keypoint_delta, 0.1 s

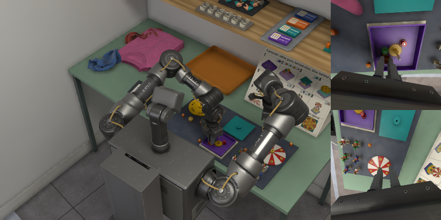R 390 1409 1280, 0 100 0, 31 0 95, 18. L 146 1529 1290, 0 100 -1, 53 -1 -85, 11. Base. Camera 1566, -3 71 70, 100 5 0

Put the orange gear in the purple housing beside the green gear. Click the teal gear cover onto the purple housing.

R500500500 L500507500498499504502499496 B500500500
